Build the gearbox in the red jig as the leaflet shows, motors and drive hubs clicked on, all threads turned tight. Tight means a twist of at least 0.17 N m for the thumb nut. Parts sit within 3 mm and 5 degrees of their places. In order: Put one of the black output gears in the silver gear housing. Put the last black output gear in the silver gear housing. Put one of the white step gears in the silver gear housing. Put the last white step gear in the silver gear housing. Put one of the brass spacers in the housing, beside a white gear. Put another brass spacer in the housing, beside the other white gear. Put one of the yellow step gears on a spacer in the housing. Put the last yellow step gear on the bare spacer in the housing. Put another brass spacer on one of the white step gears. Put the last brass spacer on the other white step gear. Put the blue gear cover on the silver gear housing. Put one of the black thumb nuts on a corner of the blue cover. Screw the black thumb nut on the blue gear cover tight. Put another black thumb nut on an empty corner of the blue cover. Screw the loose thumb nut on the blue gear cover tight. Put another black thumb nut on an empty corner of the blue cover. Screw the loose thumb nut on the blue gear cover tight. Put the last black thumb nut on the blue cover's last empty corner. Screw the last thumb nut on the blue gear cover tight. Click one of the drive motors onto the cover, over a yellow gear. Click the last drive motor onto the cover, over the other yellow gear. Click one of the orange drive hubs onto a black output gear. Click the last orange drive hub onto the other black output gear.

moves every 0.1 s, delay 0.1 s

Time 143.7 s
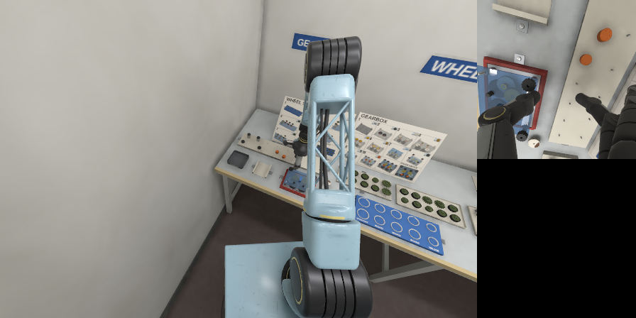C551 R582719423500600500527500596066t500458675i530625657m500547678r470622659e552554367

R477500492t500491501
R473500504t500492501
R478501513t500497500
R488500519
R499500521t500503500e492510507
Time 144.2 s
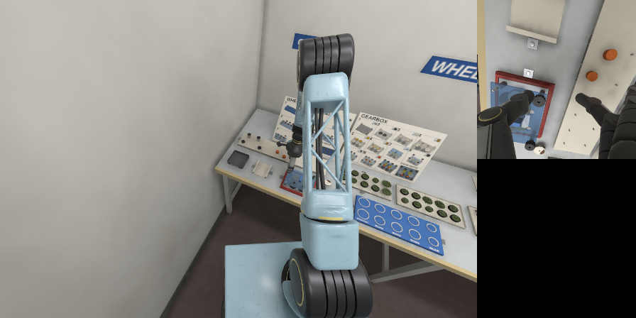C551 R573719423500600500527500596079t500445676i530625657m500547678r470622659e547552366

R508500520t500504500
R516500517t500507500
R523500508t500509500
R527501497t500507499
R524501485t500503500
